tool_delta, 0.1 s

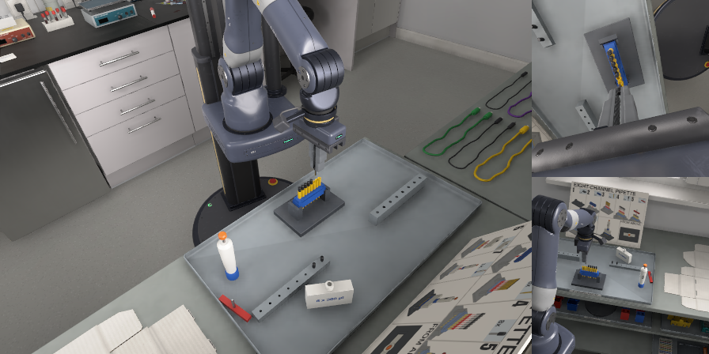R 75 529 608, 0 100 0, -62 -1 79, 6. Base. Camera 669, -5 68 73, 100 8 0

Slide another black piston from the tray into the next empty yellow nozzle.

R504500503500500500494
